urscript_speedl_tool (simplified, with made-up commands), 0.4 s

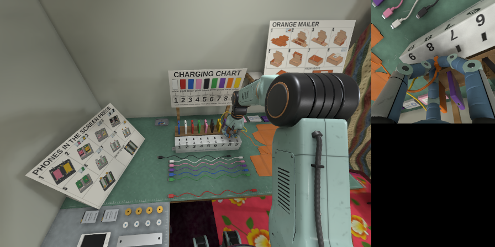R 264 590 495, 5 100 0, -55 3 84, 2, tips 0 -3 145, 14 9 143, -5 5 146. Base. Camera 695, 0 71 71, 100 0 0

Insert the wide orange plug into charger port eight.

speedl(in_tool([0.000, -0.002, 0.007, -0.05, -0.06, -0.06]), a=5)
rq_move(211)
set_thumb([0.000, 0.000, 0.000])
set_index([0.000, 0.000, 0.000])
set_middle([0.000, 0.000, 0.000])
set_base([0.000, 0.000, 0.000])
